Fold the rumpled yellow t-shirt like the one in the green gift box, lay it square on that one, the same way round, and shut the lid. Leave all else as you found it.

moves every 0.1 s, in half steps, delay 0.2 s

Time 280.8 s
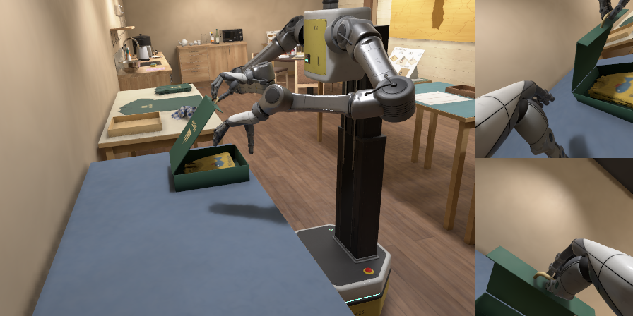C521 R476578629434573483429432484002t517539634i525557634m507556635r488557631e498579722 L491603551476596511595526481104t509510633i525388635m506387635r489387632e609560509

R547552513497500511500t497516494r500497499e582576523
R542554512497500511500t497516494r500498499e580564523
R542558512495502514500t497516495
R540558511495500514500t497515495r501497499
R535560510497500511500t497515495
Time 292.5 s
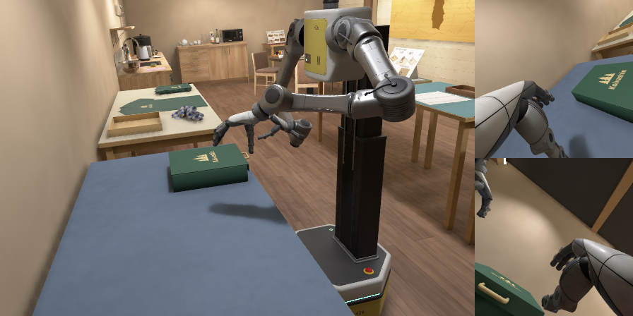C521 R514624660410537478464407492059t512513634i525589636m507589635r489589632e547603753 L491603551476596511595526481104t509510633i525388635m506387635r489387632e609560509

hold
hold
hold
hold
hold
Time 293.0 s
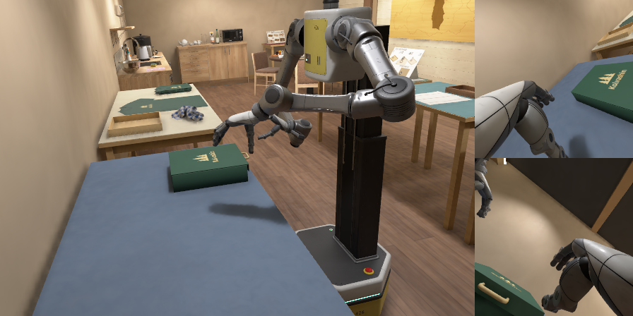C521 R514624660410537478464407492059t512513634i525589636m507589635r489589632e547603753 L491603551476596511595526481104t509510633i525388635m506387635r489387632e609560509

done
